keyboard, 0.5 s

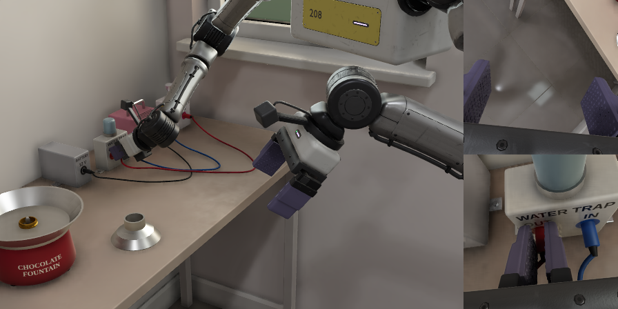R -316 712 1622, -73 53 43, 50 0 86, 12. L 55 436 864, -61 79 4, -17 -18 97, 94. Base. Camera 769, -1 41 91, 100 2 0

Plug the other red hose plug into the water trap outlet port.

R> a1 z11
